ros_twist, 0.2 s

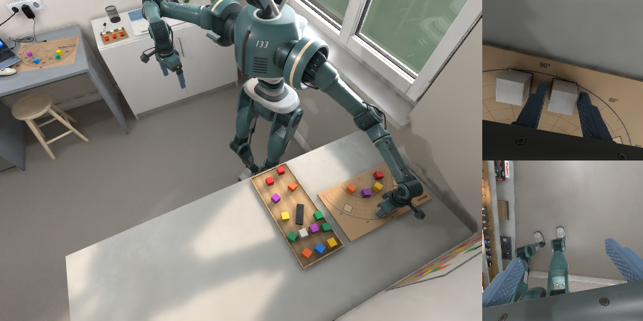R 348 -229 355, 0 0 -100, 0 -100 0, 110. L 82 731 32, 0 0 -100, 94 -35 0, 42. Base. Camera 763 606 1050, -37 -40 -83, -70 72 -3

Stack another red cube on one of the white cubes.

right_twist: {linear: {x: 0.000, y: 0.000, z: 0.000}, angular: {x: 0.00, y: 0.00, z: 0.00}}
right_gripper: {position: 0.110}
left_twist: {linear: {x: 0.002, y: -0.011, z: 0.105}, angular: {x: 0.00, y: 0.00, z: 0.00}}
left_gripper: {position: 0.042}
cmd_vel: {linear: {x: 0.000, y: 0.000}, angular: {z: 0.00}}
